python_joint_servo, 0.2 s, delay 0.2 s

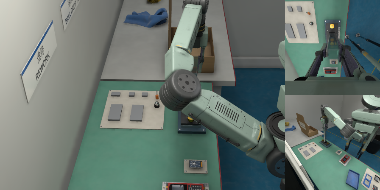R joints 14 119 71 92 60 105 -13, 399 -435 245, 1 -2 -100, -98 21 -1, 29. Torso joints 570. Base. Camera 716 844 1059, -8 -81 -58, -99 13 -4
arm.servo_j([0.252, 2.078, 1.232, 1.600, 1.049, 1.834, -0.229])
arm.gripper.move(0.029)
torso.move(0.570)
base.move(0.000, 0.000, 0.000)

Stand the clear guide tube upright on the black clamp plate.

arm.servo_j([0.213, 2.048, 1.209, 1.618, 1.040, 1.813, -0.212])
arm.gripper.move(0.023)
